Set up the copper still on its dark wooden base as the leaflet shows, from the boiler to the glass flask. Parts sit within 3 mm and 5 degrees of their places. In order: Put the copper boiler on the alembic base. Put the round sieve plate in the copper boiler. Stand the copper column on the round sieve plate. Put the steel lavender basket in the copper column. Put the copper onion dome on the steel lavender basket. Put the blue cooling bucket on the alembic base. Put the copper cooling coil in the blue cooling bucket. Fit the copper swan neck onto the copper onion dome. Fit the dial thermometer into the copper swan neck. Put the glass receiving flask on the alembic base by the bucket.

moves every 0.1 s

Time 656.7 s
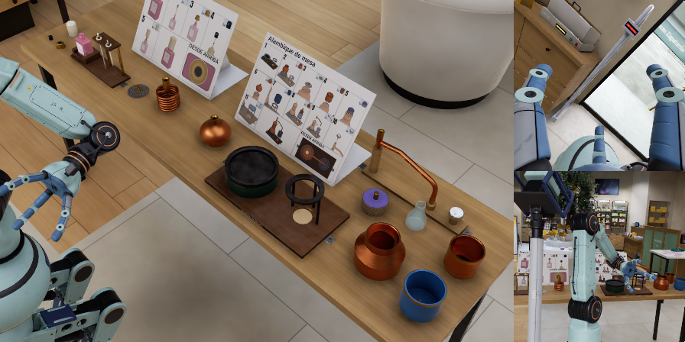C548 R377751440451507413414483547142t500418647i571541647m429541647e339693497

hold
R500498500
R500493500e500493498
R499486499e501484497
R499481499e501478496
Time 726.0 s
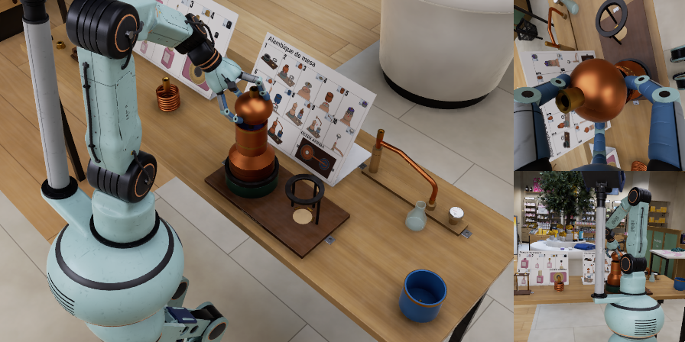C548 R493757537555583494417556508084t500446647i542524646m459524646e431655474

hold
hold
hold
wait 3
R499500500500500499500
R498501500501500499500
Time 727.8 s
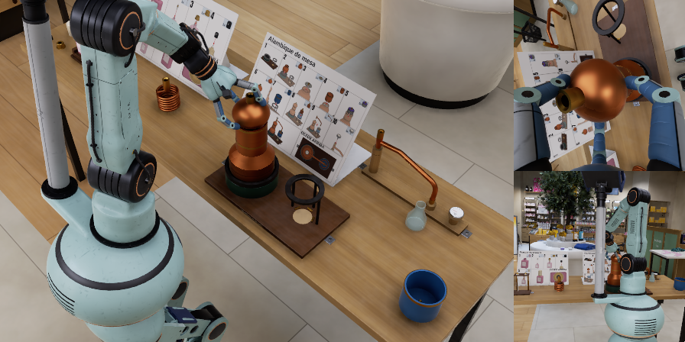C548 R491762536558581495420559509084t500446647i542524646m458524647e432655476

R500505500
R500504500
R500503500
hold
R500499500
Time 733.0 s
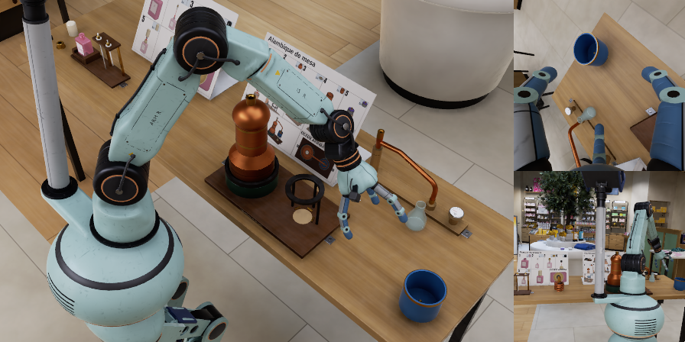C548 R568778460544583465432556548134t500425647i565537647m435538647e475671482

R540525461500508498500
R540525461500508498500
R539524462500508498500
R537523464499508498500
R533520468499507498500
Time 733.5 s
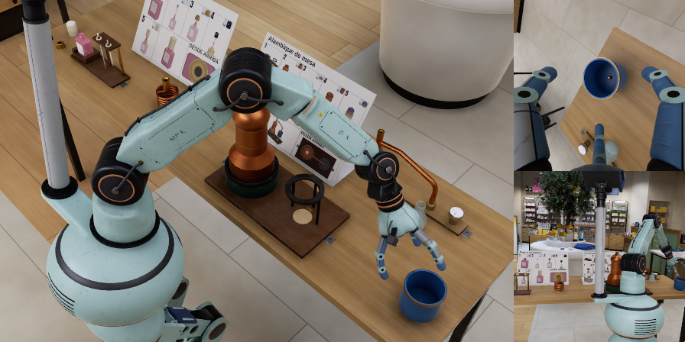C548 R591792437539582458442557559134t500425647i565537647m435538647e496689474

R525515476500505499500
R515509485500503499500
R506504494
hold
R500500501
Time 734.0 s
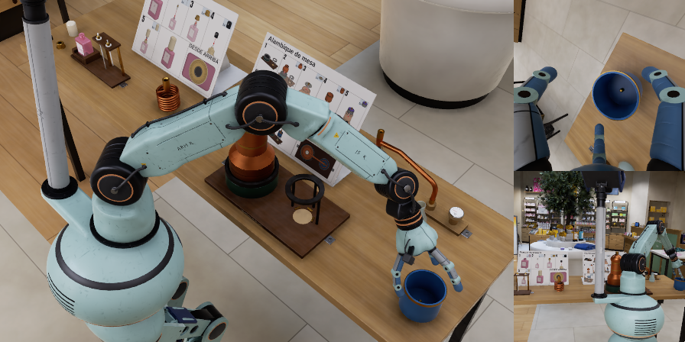C548 R598797429537582456446557562134t500425647i565537647m435538647e502697470

hold
hold
hold
R501506502
R501512503500501500500
R501517503
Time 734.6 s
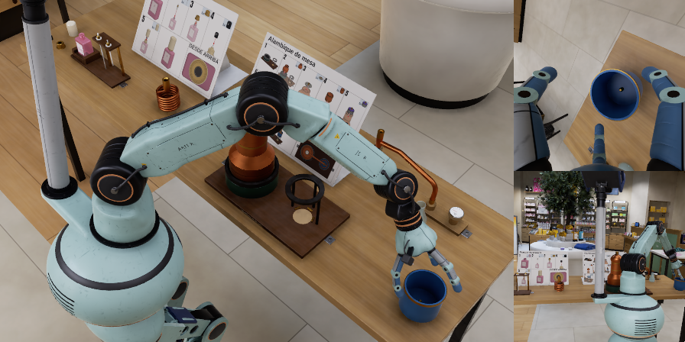C548 R598799430537582456446557562134t500425647i565537647m435538647e503699470

R500520502
R500521501
R500522500
R500522500
R500522500
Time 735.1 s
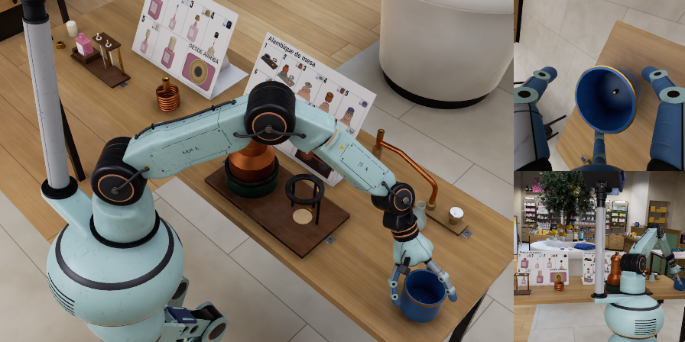C548 R598810431537582456447557562134t500425647i565537647m435538647e507705470

R500520500
R500517500
R500509500
hold
R500500500
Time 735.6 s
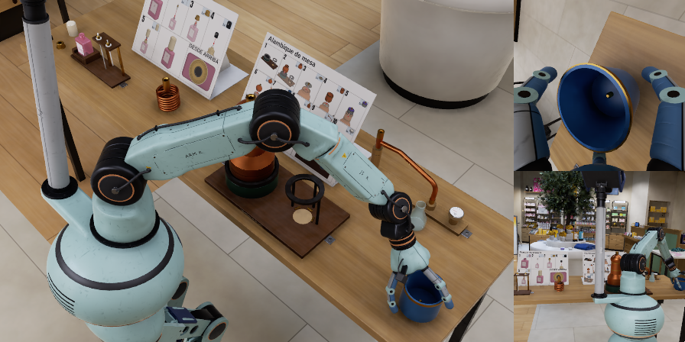C548 R598818431537582456447557562134t500425647i565537647m435538647e509710470

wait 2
Rt500505500i495498500m504498500
hold
Rt500504500i496498500m504498500
Rt500502500i496497500m503498500
Ri496497500m503498500
Rt500502500i496497500m503498500
Rt500503500i496498500m503498500
Rt500504500i495498500m504498500
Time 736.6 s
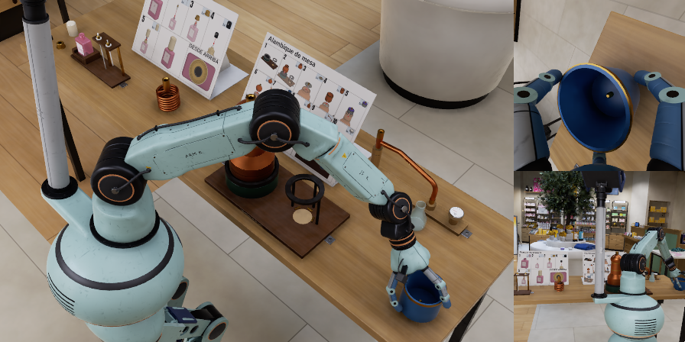C548 R598818431537582456447557562115t500433647i555532647m443533647e509710470

Ri495498500
Rt500503500i495497500m504498500
Rt500503500i496497500m504498500
Rt500504500i500499500m504498500
Rt500499500m504498500
Rt500503500i495497500m504498500
Rt500511501i484491500m513492500
Rt500519500i476486498m521487499
R499496501t500521500i474485497m524486498
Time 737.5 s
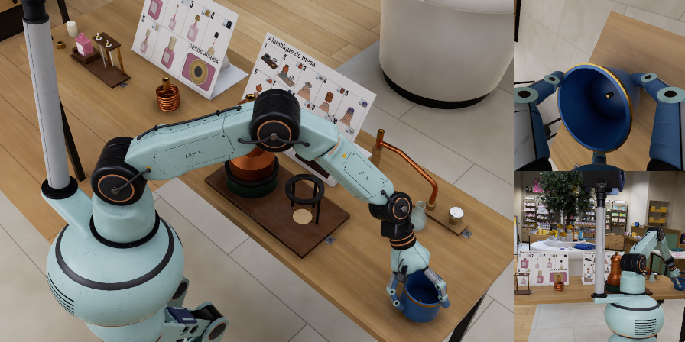C548 R598818431537582456447557562104t500438647i550529646m449530647e509710470

R497489503501499501500
R491481509501498501500i474485497m524486498
R483475518501497501500t500515499m526486497
R474470527502496502500i474487496
R468467532503495503500
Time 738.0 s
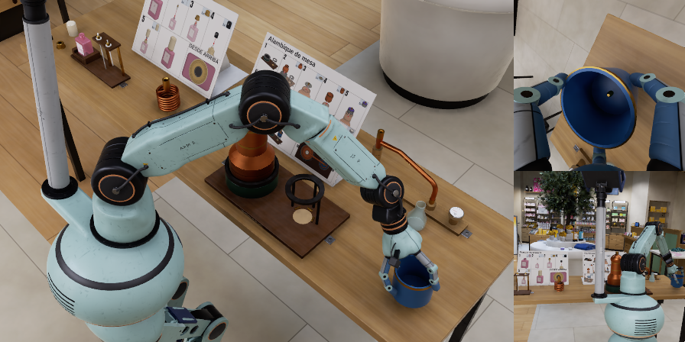C548 R593809437537583459444556561099t500443647i549528647m449529647e502697473

R465467535503494503500
R463468537502493502500
R462471538501494502500
R461475539501494502500t500513500i473488496m527487497
R460476541501493501500
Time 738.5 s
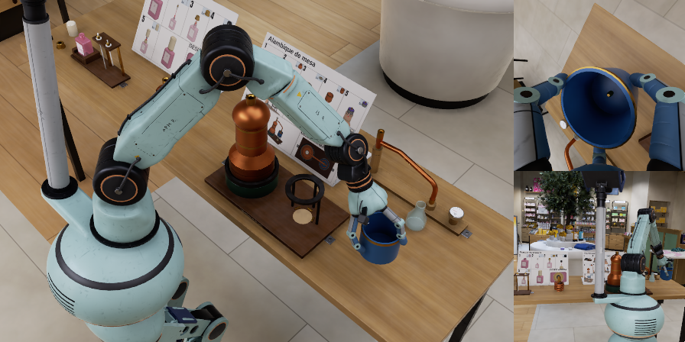C548 R572791459539586467434552555099t500443647i549528647m449530647e483677482

R460477540500493501500
R460478540500493501500
R460478541501493501500
R460478540501493501500
R460479540500493501500i473489497m527488498
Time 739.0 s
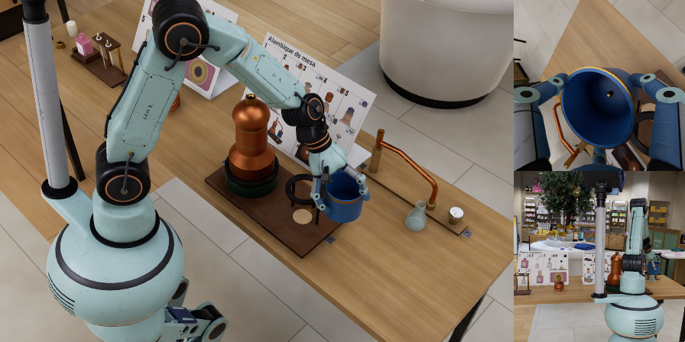C548 R550779480544586473427551546099t500443647i549528647m449530647e461664488

R460486540500493501500
R461497539501494501500
R467505533501494501500i473489496m529488497
R476509524
R486509514500498501500
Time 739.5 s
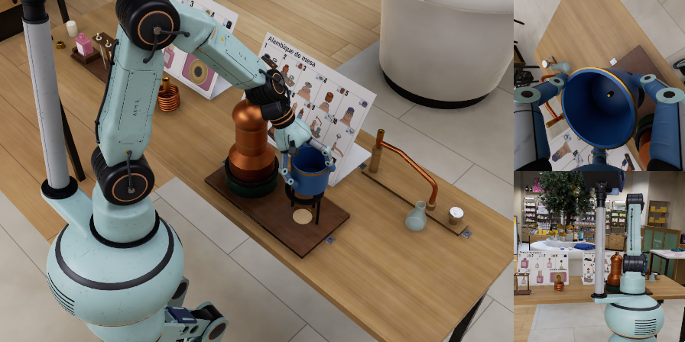C548 R532777499546586477423551538099t500444647i549529647m448530647e448660489

R494505507
R499501502501499500500
R500499500
Ri472489496m529489497
hold
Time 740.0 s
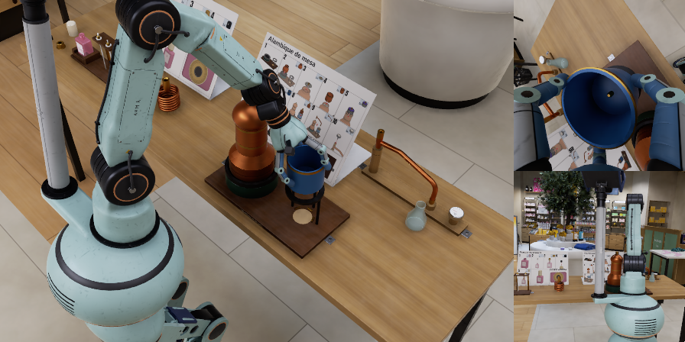C548 R531778500546586478422551537099t500444647i549530647m449531647e448660489

Ri473490496
hold
Rm528490498
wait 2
R500501500t500511500m530488497
R500503499
R500504499500500501500
R501504499
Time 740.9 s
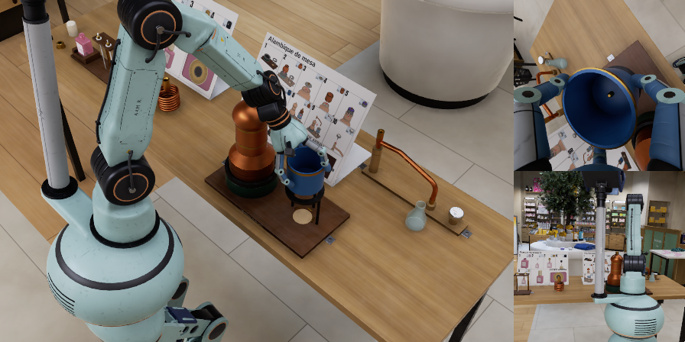C548 R531780500546586478422551537099t500445647i549530647m449531647e449660489

R501504499
R500505500t500510500i472490497m530489497
R500505500
R500504500
R500504500
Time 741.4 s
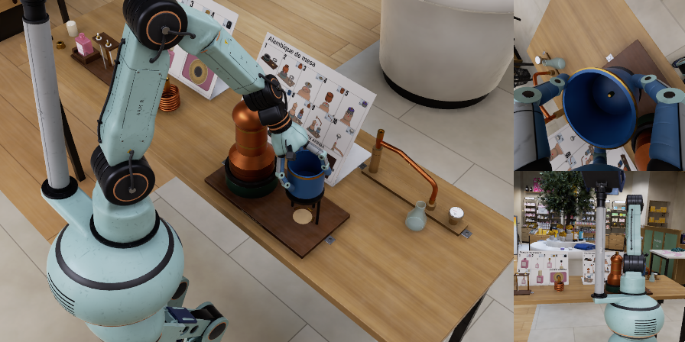C548 R531782500546586478422550537099t500445647i549531647m449532647e451661490

R499505500
R499505500t500509500i471490496m530489497
R500505500
R500505500
R500504500
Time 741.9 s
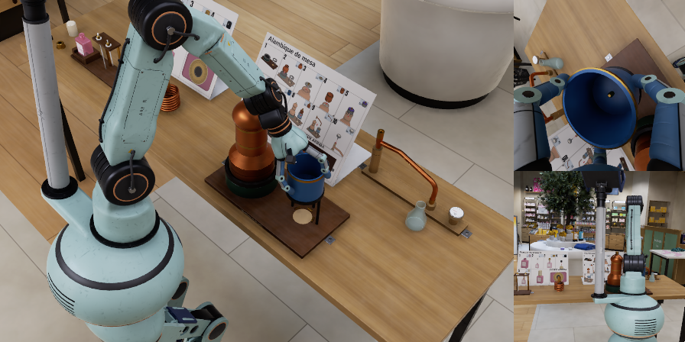C548 R531785500546586478422550537099t500445647i549531647m449532647e454662491

R499503500
R500499500
R500499500
hold
Rt500508499i472491496m530491497
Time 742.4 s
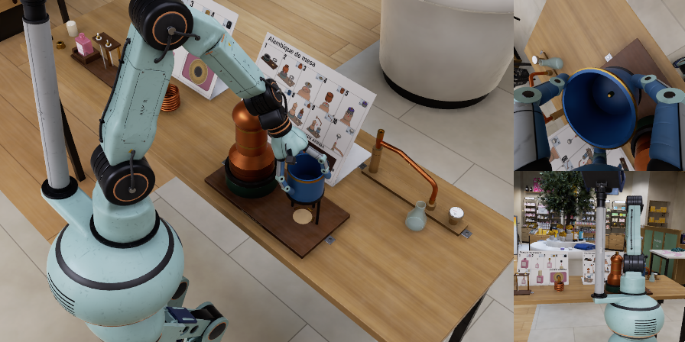C548 R531785500546586478422550537099t500445647i549531647m449532647e454662492

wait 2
R500500500t500505500i482493499m519493499
Rt500501500i496499500m505499500
Rt500498500i501501500m499501500
Rt500497500i503502500m497502500
Rt500492500i506503500m495503500
Rt500487500i512506500m488506500
Ri509504500m492503500
